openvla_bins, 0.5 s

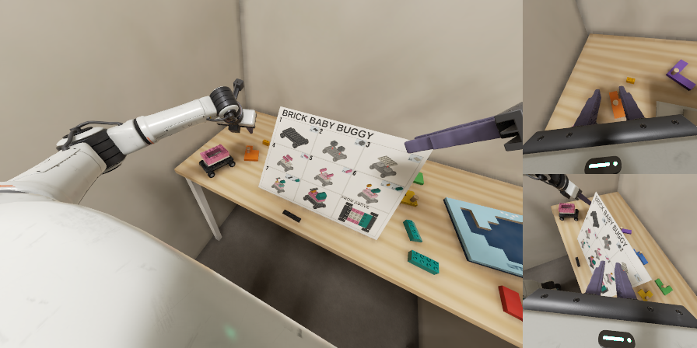R 312 -60 345, -30 9 95, 88 -35 31, 23. L -69 -181 709, 11 1 99, 99 12 -11, 44. Base. Head 27 48. Camera 540, 0 -67 -74

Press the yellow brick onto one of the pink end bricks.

128 128 128 128 128 128 47 179 125 177 129 173 177 88 128 128 128 128 128
